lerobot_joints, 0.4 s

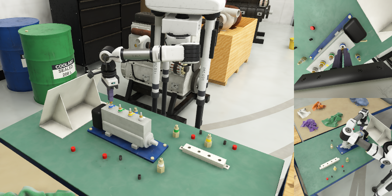R joints -25 108 90 109 73 84 -37, 642 -241 210, 0 0 -100, -72 -69 0, 7. Torso joints 669. Base. Camera 1612 250 809, -83 -26 -48, -30 95 1
{"j1.pos": -24.8, "j2.pos": 107.5, "j3.pos": 89.9, "j4.pos": 108.7, "j5.pos": 73.2, "j6.pos": 84.5, "j7.pos": -37.0, "grip.pos": 6, "t1.pos": 668.9, "forward.pos": 0.0, "left.pos": 0.0, "turn_left.pos": 0.0}

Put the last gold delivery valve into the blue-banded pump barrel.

{"j1.pos": -24.2, "j2.pos": 106.9, "j3.pos": 90.8, "j4.pos": 108.3, "j5.pos": 74.0, "j6.pos": 83.9, "j7.pos": -36.9, "grip.pos": 0, "t1.pos": 668.9, "forward.pos": 0.0, "left.pos": 0.0, "turn_left.pos": 0.0}
